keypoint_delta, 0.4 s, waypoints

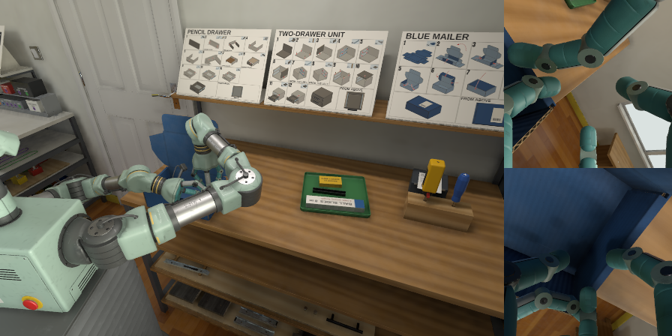R -187 638 895, 1 100 0, 94 -1 -33, 41, tips 0 -28 146, 25 14 147, -24 14 147. L -186 629 796, 93 33 -14, 32 -94 -9, 60, tips 0 38 146, 33 -19 146, -33 -19 146. Base. Camera 738, -2 53 84, 100 4 0

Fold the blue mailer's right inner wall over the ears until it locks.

R500515500496499502504500499i500500499m500499500 L497480502504490499492516495t500500500i501469498m500500500 B500500500
